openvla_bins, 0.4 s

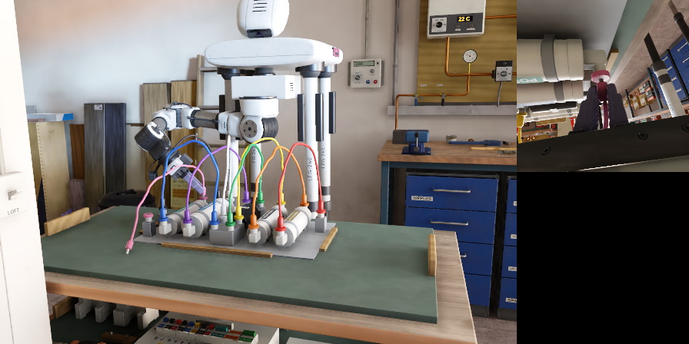R -182 52 1486, 70 70 14, -2 -18 98, 13. Base. Camera 429, -2 -98 -18

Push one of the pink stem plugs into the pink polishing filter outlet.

128 137 130 128 128 128 1 128 128 128
